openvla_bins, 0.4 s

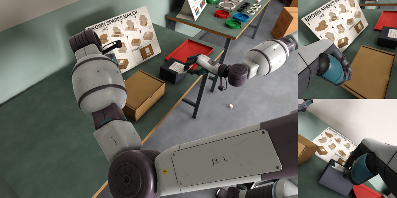R 210 -160 1053, -56 14 81, -55 -80 -24, 0, tips 22 50 151, 30 67 153, 5 68 154. L -139 -101 869, 29 71 65, 17 62 -76, 0, tips 21 -49 153, 30 -64 154, 6 -63 154. Base. Camera 1540, 0 -68 -74

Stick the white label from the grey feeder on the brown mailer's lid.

143 122 105 128 128 128 0 127 129 128 128 127 128 129 127 127 128 128 128 128 128 128 0 128 128 128 128 128 128 128 128 128 128 128 128
